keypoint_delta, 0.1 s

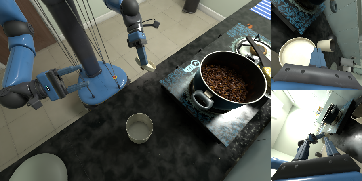R -190 385 255, 94 -3 35, 24 78 -57, 52. L 35 462 377, 28 61 -74, -34 -66 -67, 1. Camera 1510, -1 89 46, 100 1 0

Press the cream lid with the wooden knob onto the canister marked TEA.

R500500500 L493497508492479485484478475
